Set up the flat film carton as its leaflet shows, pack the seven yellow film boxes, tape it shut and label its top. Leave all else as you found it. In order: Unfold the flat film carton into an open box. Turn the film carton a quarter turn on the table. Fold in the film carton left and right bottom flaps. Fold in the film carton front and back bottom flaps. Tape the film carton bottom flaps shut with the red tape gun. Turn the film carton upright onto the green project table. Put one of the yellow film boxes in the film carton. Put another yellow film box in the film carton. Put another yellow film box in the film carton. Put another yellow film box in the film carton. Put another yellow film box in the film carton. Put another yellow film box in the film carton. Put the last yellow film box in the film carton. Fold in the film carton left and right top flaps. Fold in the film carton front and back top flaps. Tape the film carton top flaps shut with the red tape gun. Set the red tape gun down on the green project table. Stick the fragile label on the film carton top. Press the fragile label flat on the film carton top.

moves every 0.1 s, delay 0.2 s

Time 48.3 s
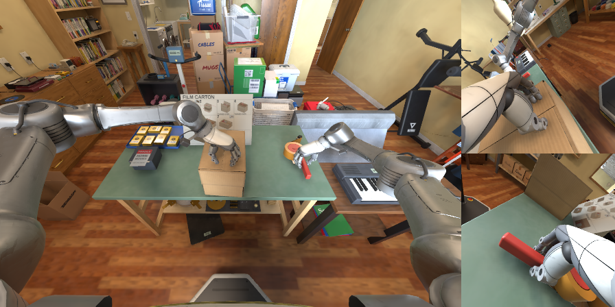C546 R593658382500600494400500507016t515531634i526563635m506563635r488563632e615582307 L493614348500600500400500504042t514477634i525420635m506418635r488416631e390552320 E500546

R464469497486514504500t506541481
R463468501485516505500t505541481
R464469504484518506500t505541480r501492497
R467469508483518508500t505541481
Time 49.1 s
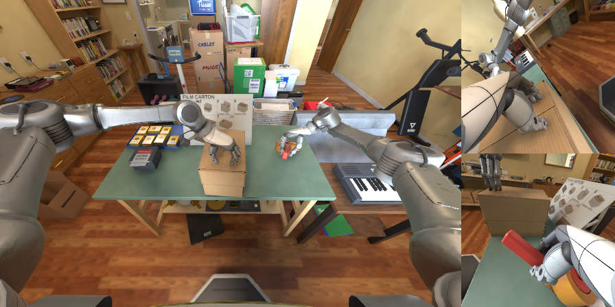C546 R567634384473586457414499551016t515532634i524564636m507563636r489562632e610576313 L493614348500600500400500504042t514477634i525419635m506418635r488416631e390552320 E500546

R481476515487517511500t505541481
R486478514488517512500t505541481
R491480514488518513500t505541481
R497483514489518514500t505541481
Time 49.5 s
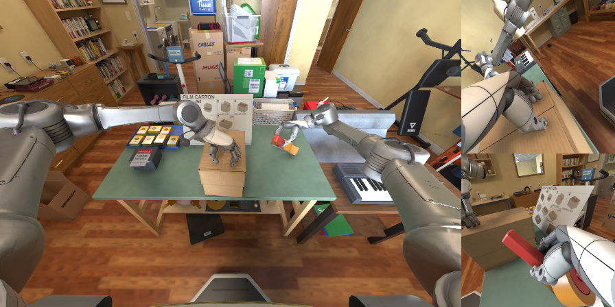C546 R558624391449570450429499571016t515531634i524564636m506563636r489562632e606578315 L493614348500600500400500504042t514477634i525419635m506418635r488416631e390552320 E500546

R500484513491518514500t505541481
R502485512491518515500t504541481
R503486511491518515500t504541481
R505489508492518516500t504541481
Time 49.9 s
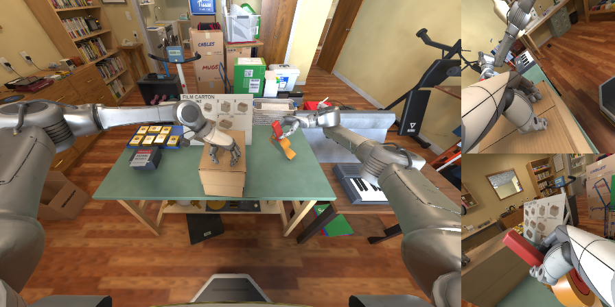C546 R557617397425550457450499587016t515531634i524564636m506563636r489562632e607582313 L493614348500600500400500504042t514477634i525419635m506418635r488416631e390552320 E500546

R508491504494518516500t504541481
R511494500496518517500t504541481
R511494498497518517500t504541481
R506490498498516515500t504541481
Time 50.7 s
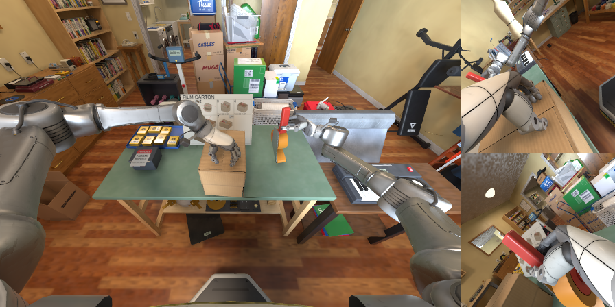C546 R559606402401508494494497600016t515531634i524564636m506562635r489561631e619598294 L493614348500600500400500504043t514477634i525419635m506418635r488416631e390552320 E500546

R469454503507505503500t504541481
R468458506506504502500t504541481
R468464511505504502500t503541481e488494517
R467474518504503501500t503541481
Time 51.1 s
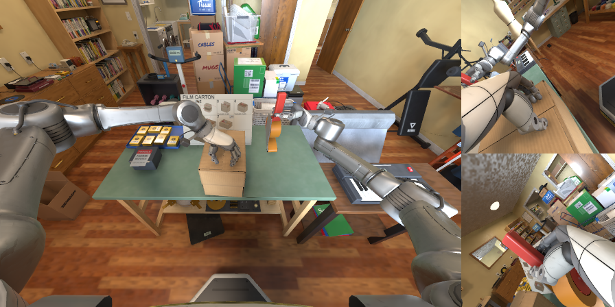C546 R548588404400505502502488599016t515531634i525563635m506562635r489561631e619597295 L493614349500600500400500504043t514477634i525419635m506418635r488416631e390552320 E500546

R466484524t503541481
R467491527t503541481
R470494526t503541481
R477496520t503541481
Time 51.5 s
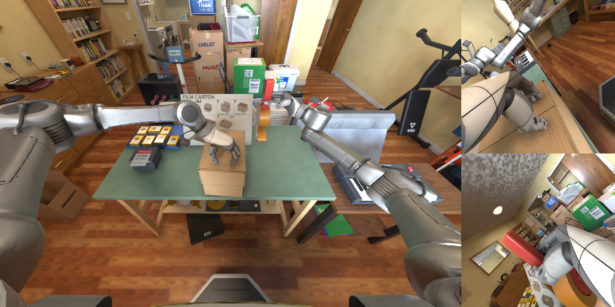C546 R535580414400503504504485599016t515531634i525563635m506562635r489561631e610594305 L493614348500600500400500504043t514477634i525419635m506418635r488416631e390552320 E500546

R484496513t503541481
R492498506t503541481
Rt503541481
Rt503541481
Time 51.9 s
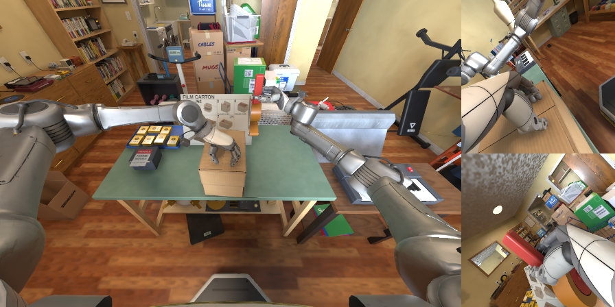C546 R528580420400503504504485599016t515531634i525563635m506562635r489561631e603592311 L493614348500600500400500504043t514477634i525419635m506417635r488416631e390552320 E500546

Rt503541481
Rt503541481
Rt503541482
Rt503541482
R500498499t503541482
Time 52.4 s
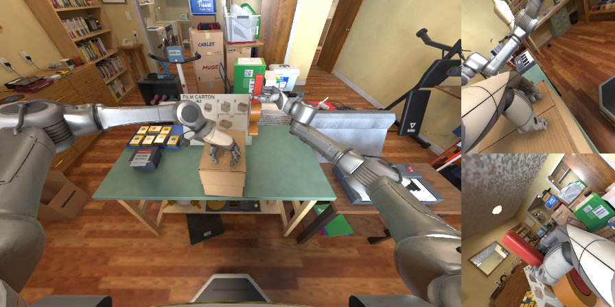C546 R528580420400504505504485599016t515531634i525563635m506562635r489561631e603592311 L493614348500600500400500504043t514477634i525419635m506417635r488416631e390552320 E500546

Rt503541481
Rt503542481i497476489
Rt502542481
Rt502542481i498476489
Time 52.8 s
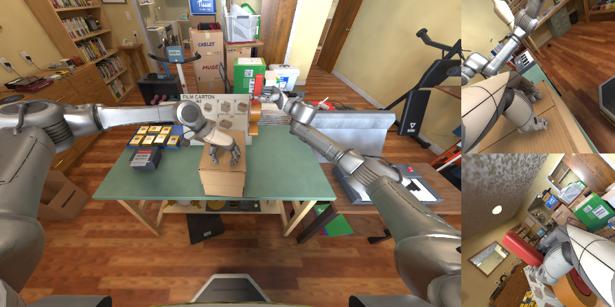C546 R528580420400504505504485599016t515531634i523563635m506562635r489561631e603592311 L493614348500600500400500504043t514477634i525419635m506417635r488416631e390552320 E500546

R493498498t502542481i502474488r500496498
R482499499t502542481 L499504498
R469500500t502542481i496478490m500488494r499494497 L499505498
R460500500t502542481 L499506498
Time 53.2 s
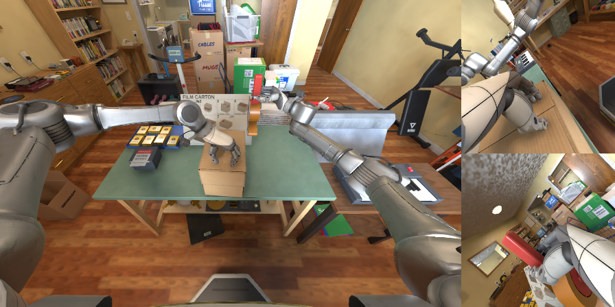C546 R525580420400504505504485599016t515530634i525562635m506561635r489560631e601592311 L493614348500600500400500504043t514478634i525419635m506418635r488416631e390552320 E500546

R457499499t502543481
R460498497t502543480i497477489 L499507498
R465498497t502543480
R467498496t502542481i495478490 L499507498
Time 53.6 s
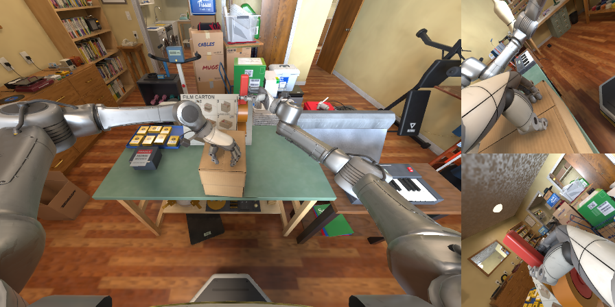C546 R509580421400503505504485599016t515530634i526562635m507561635r488560630e593594315 L493614348500600500400500504043t514478634i525419635m506418635r488416631e390552320 E500546

R472498495497500500500t502544480i491483492m499489494
R482498494491500501500t503545480i490485493m499490495
R492498493486500501500t503545480
R499498493483500500500t503544480i495480491r501495498e522464508
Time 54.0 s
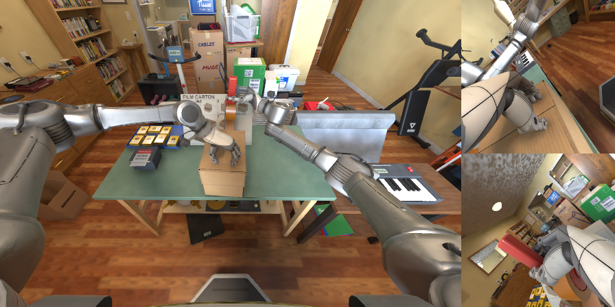C546 R498580419400503504504491599016t515529634i527561635m507561635r488560630e590593317 L493614348500600500400500504043t514477634i525419635m506417635r488416631e390552320 E500546

R501498492481500500500t503543480i496479490r501494497e524456509
R501499491480500500500t503543481m498488494e522452508
R500498491480500500500t503544480i492483492
R500497491480499500500t503544480m498486493r500488495
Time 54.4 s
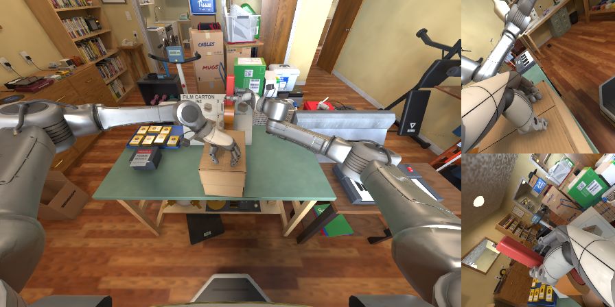C546 R497580417400503504504515599016t515529634i530559634m508563635r489566632e599579319 L493614348500600500400500504043t514478634i525419635m506418635r488416631e390552320 E500546

R499493492484499500500t503544480i494485493r499487494
R498487493490500500500t503544480i497485493
R497482494t503544480r499484494
R496479494497499500500t503544480i496486494r499485494
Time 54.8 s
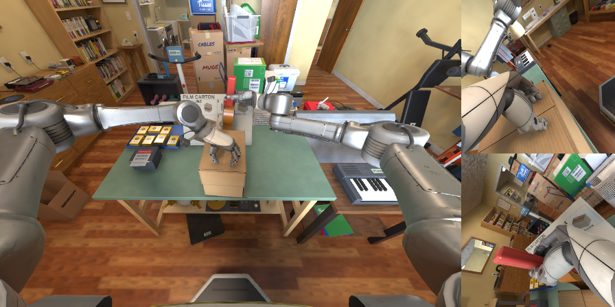C546 R498577415400503504505532595017t515528634i526558634m507566636r490572632e603565320 L493614348500600500400500504043t514478634i525419635m506418635r488416631e390552320 E500546

R496479494t503544480
R495479494497499501500t504544480m498483492
R495481491499499501500t504544480r498486494
R494483484502499500500t504544480e505501497
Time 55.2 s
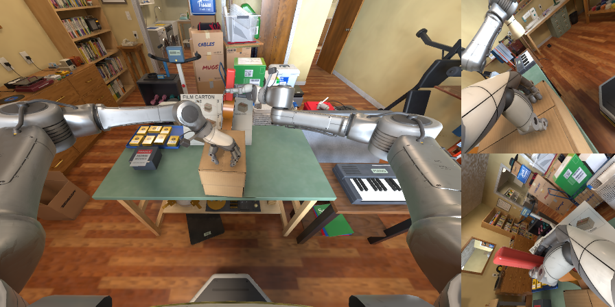C546 R497570414400503504505530595018t515528634i524559634m507566636r490573632e604560321 L493614348500600500400500504043t514478634i525419635m506418635r488416631e390552320 E500546

R493487476506499500500t504544480r499487495e506523493
R492494466511498500500t504544480r499488495e505542488
R494499463515499500500t504544481m499482492e503552484
R495501463516499500500t504544481
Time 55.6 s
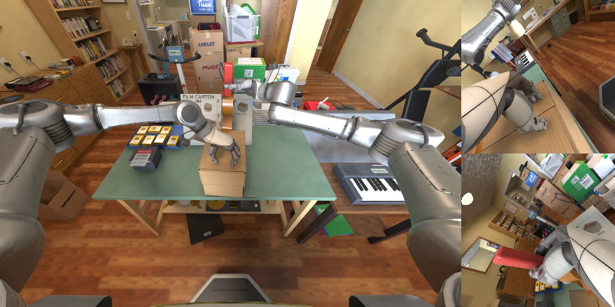C546 R495564406400504504505516599018t515529634i524559634m507566636r490573631e607570317 L493614348500600500400500504043t514478634i525419635m506418635r488416631e390552320 E500546

R496504465516499501500t504544481r499489496
R495505466516499501500t504544480i498486494
R495505467514499501500t504544480
R495503469511499501500t504544480
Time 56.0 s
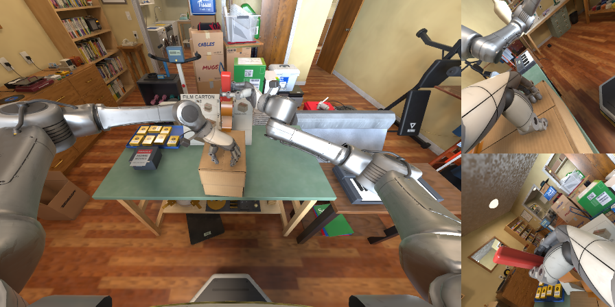C546 R494565392400504505504489599017t515529634i524559634m508565636r490572630e606592309 L493614348500600500400500504043t514478634i524419635m506418635r488416631e390552320 E500546

R496503472507500501500t504544480
R498504474504500501500t503543481i499485493m498483492
R498504477t503543481
R498503481501499500500t503543480
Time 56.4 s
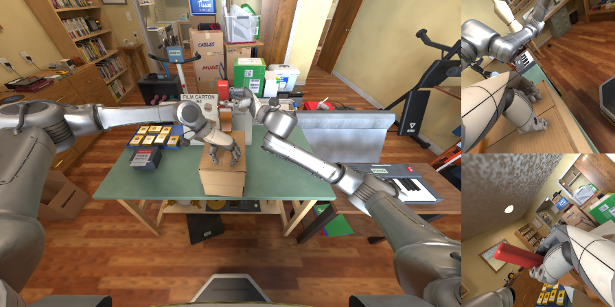C546 R492566381400503506505475597017t515529634i524560635m507565636r489571630e604604303 L493614349500600500400500504043t514478634i524419635m506418635r488416631e390552320 E500546

R499502487t503543481i497486494
R500502493t503543480
Rt503543480
Rt503543480m499482491
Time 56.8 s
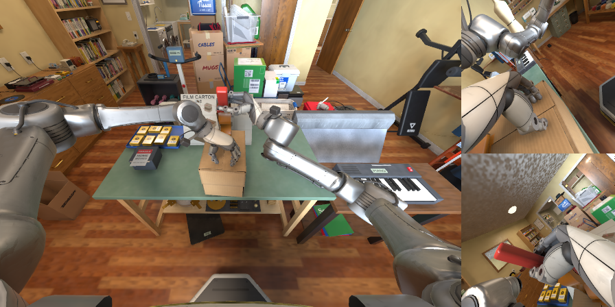C546 R492566375400504505504473596017t515529634i525560635m506565636r489571630e605607300 L493614349500600500400500504043t514478634i524419635m506418635r488416631e390553320 E500546

Rt503543480
Rt503543480 L497503498t499504500i500497500m500498500r500499500
Rt503543480r499492497 L494496498t499507500i500494500m500496500r500497500
R499502498499501500500t503543480 L483489499t498509500i501493500m500494500r500494500
R499502493500501499500t503543481 L467484501t499507500i500494500m500494500r500494500
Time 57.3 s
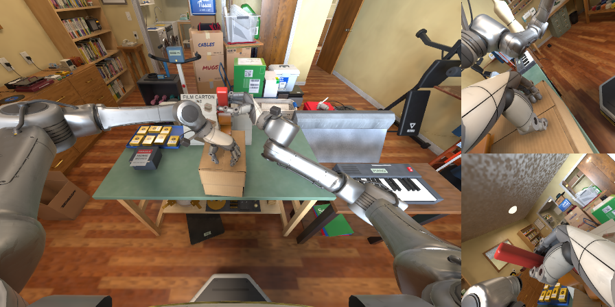C546 R492566375400503505504473596017t515529634i525560635m506565636r489571630e604607300 L492614349500600500400500504047t514480634i524417635m506416635r488416631e389552320 E500546

R499503486t503543481 L451486503i500496500
R499504481501500499500t503543481 L441489504500501500500
R499506479502500499500t503543481 L446492513t501495500i500505500m500504500r500505500
R500506479502500499500t503543481r500492498 L462494530
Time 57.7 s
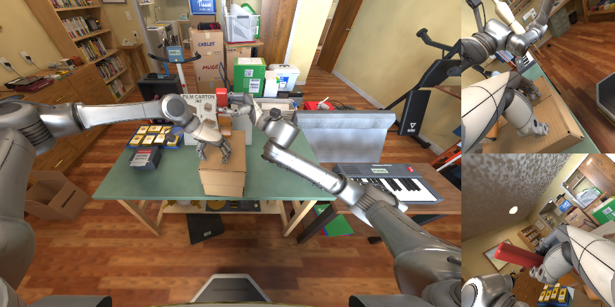C546 R491566371400504505504472596017t515529634i525560635m506565636r488571630e605609297 L477609350500600500400500504061t512488634i525410635m506410635r488410631e377550310 E500546

R501506479502500499500t503543481e503509488 L481496548i500505500m500505500r500505500
R502507480502500500500t503543481e502509488 L496496562t500497500i500501500m500501500
R501507480502500500500t503543481r500491497 L505497566t501488499i500506500m500503500
R501507479502500500500t503543481 L510498563t500499500i500501500m500501500
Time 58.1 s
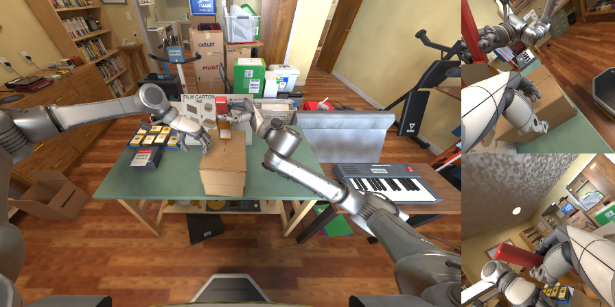C546 R491568363400506506504466594017t515529634i525560635m506565636r489571630e606613292 L463607364501600499400501505052t513483634i525416635m506415635r488415631e380552312 E500546

R500506478502500500500t503543480 L522499551t500493499i500505499m500504499
R500506477502500500500t503543480 L539501533t499506500i500498500m501500500
R500506478501500500500t503543480i497487494 L553503519
R500506478501500500500t503543480 L558504512t499505501m500499501
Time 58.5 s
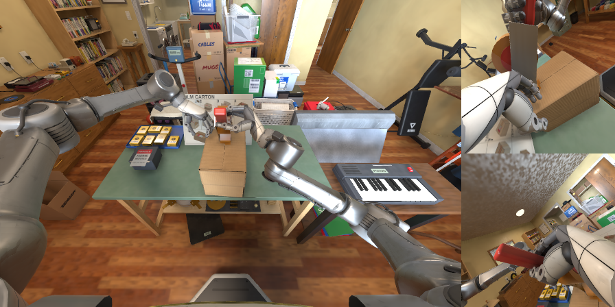C546 R491570354400505507504460592017t515529634i525560635m506565636r489571631e605619286 L469607387500600498400501505042t514477633i525420635m506417635r488415631e399554324 E500546

R500507479501500500500t503543480 L551509508
R499507479502500500500t503543480m499481490 L535514505
R499508480501499500500t503543480 L520518501
R498508480501499500500t503543480 L510517499
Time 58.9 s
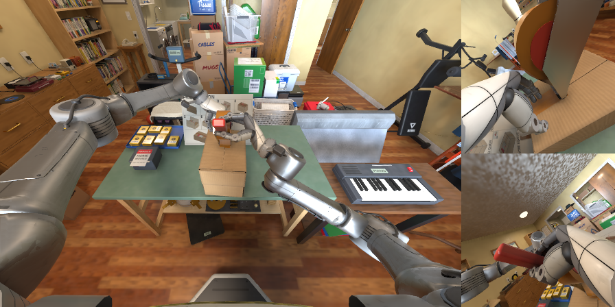C546 R490572346400505507504456589017t515529634i524560634m506566636r489572631e604624279 L489610393500600499400500505049t513482634i525417635m506416636r488415631e414557330 E500546

R498508480501500500500t503544481m501480490 L505512499
R499508479501500500500t503544480 L502507499
R499508482500500500500t503544480 Li500499500m500499500
R499507486499500500500t503543481m498481491
